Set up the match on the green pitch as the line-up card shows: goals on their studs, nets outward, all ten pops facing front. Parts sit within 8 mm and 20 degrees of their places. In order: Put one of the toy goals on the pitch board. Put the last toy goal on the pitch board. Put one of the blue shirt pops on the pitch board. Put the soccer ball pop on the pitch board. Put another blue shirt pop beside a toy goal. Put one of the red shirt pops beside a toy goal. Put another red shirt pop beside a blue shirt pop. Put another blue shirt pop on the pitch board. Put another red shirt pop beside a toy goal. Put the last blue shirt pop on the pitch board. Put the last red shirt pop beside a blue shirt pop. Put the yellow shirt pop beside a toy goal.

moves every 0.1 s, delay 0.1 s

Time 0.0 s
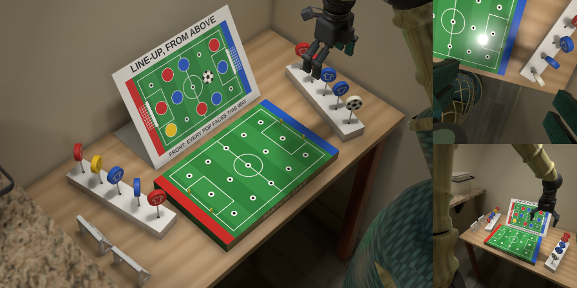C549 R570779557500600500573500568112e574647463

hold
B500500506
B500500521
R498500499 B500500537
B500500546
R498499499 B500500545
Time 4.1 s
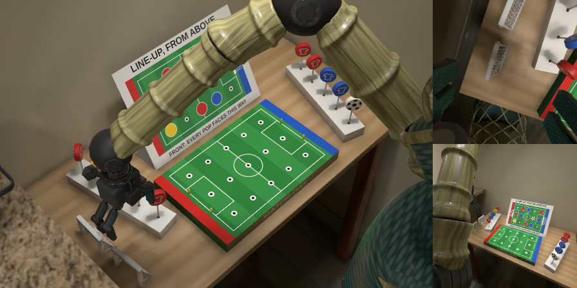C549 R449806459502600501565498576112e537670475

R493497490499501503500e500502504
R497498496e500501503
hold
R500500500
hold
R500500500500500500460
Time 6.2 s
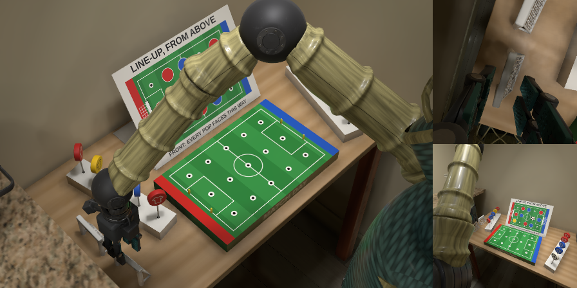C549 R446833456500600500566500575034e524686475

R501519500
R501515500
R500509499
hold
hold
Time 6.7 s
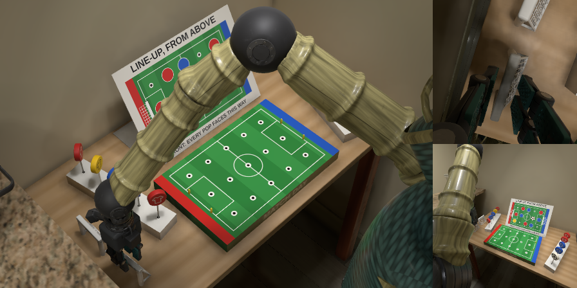C549 R447841456500600500567500575029e521690473

R501500500500500500479
hold
R500500500
hold
hold
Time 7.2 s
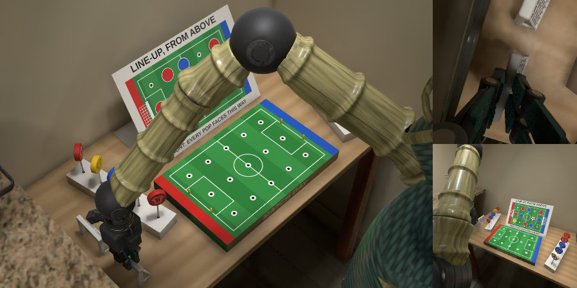C549 R447841456500600500567500575012e521690473

hold
R500490500500496500500
R501480500500491500500
R506475502500483500500e515488518
R510475503500474500500
R514478505500471500500
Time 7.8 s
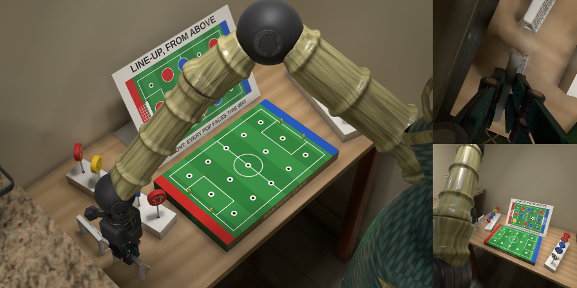C549 R448833456500600500550500587012e527685480

R518482506500471500500
R522485507500471500500
R524488507500470500500e521495531
R525491508500471499500
R525493509500471499500
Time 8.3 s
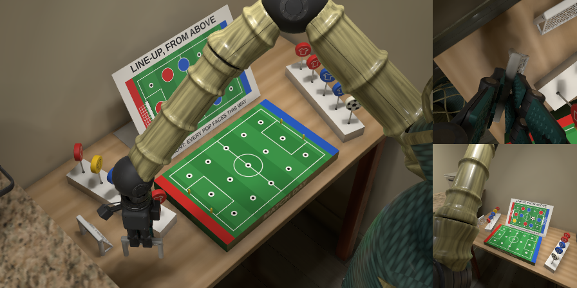C549 R460824460499600500495500600012e538680495

R525493509500471499500
R524493510500471500500
R523493513500471500500e524503531
R522494515500471499500
R520494517500471499500
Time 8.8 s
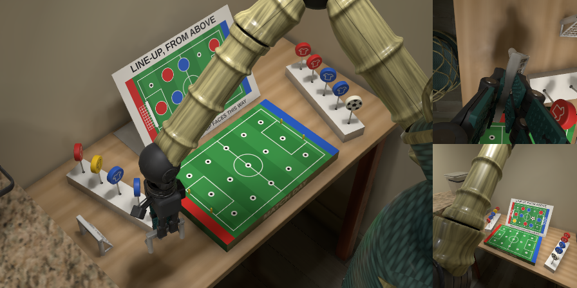C549 R473820466500600500443499582012e551681510

R519493519500470500500
R517493520500470500500e526510532
R515494522500471500500e526512532
R512494524500471500500e526512529
R510494525500471500500e525513526
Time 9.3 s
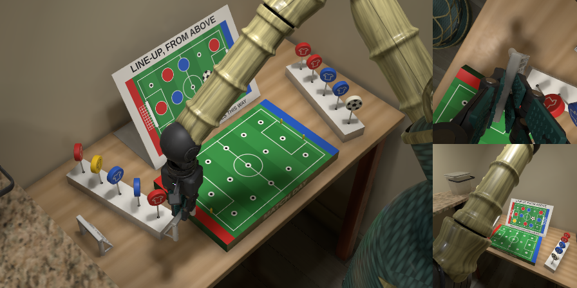C549 R483817478500600500407500538012e566686527

R508494525501471500500e523514524
R507495526501471500500
R507497526500471500500
R507499526500471500500
R507503526501470500500e518518519
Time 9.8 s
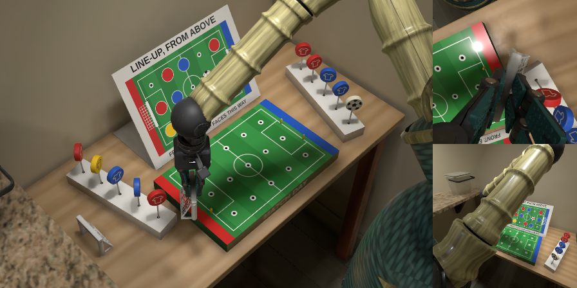C549 R487815492500600499402500482012e579693540

R506509524501470500500e515520518
R504516518500471500500e509521515
R503521512500473500500e503521512
R501521506501481500500e497516507
R500518501501491500500
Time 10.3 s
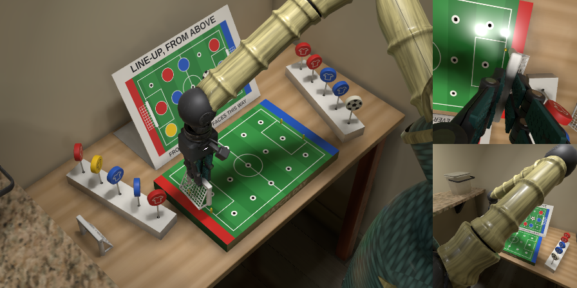C549 R490822503500600500425500434012e583704548

R500510499
hold
R500500500
R500500500
hold
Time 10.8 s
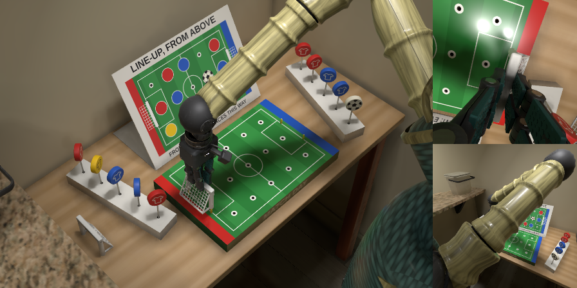C549 R490826503500600500427500431012e582705548

R500501500
R500503500
R500505500
R500505500
R500504500
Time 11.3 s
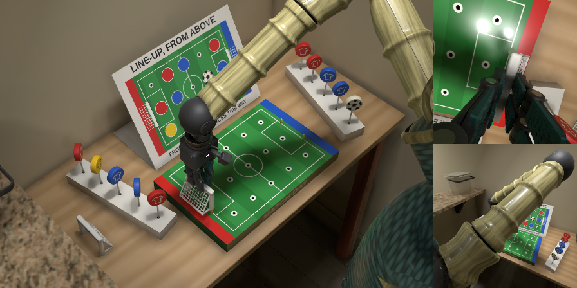C549 R490828503500600500427500431012e581706548

R500504499
R500505499
R500505500
R500504500
R500504500
